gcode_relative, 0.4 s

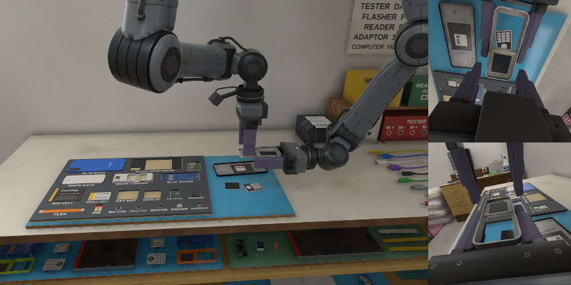R 165 -5 99, 38 93 1, 93 -38 0, 49. L 177 23 136, 0 0 -100, -93 38 0, 58. Base. Camera -499 472 499, 81 -42 -40, -46 -89 1

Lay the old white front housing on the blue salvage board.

T1 G91 G1 X0.0 Y0.0 Z0.0 A0.0 B0.0 C0.0 S35.2
T2 G91 G1 X0.0 Y-0.2 Z-9.8 A0.0 B0.0 C0.0 S55.3
